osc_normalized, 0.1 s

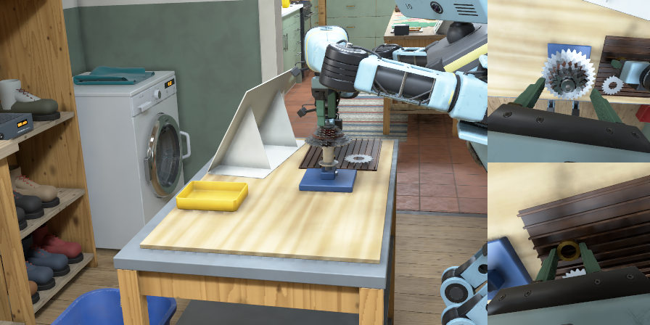R 498 -205 42, -2 0 -100, 0 -100 0, 41. L 476 -20 208, -1 0 -100, -16 -99 0, 87. Base. Camera 232 1712 640, 26 -92 -30, -96 -26 -5

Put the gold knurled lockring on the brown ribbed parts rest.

[0.000, 0.000, 0.000, 0.000, 0.000, 0.000, 0.43, -0.005, 0.000, -0.019, -0.005, -0.004, 0.007, -0.58, 0.000, 0.000, 0.000]
